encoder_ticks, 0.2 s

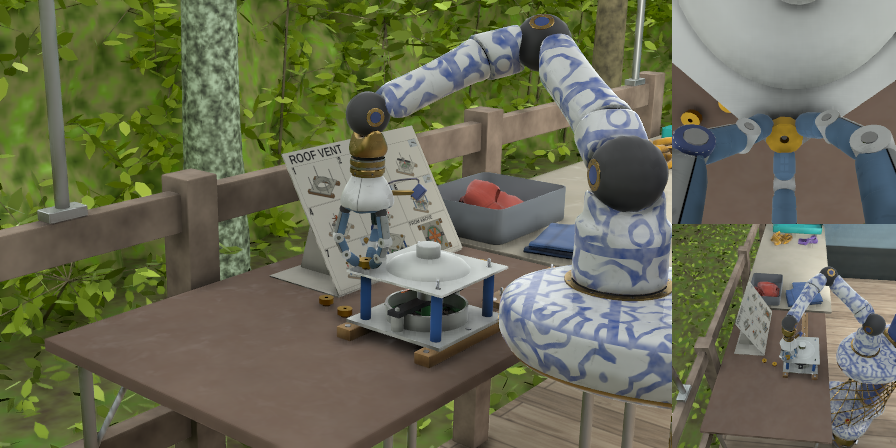R joints -115 -60 -105 110 -65 67 -48, 482 -98 139, 0 0 -100, 10 100 0, 22, tips 0 -18 146, 17 9 146, -17 10 146. Torso joints 580. Base. Camera 44 1471 665, 29 -92 -27, -95 -30 0
737,1368,853,3305,1310,2814,1505,22,0,-18,146,17,9,146,-17,10,146,580,0,0,2048

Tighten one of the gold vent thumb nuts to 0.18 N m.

720,1406,814,3301,1348,2778,1778,7,0,-8,142,3,3,139,-5,2,140,580,0,0,2048
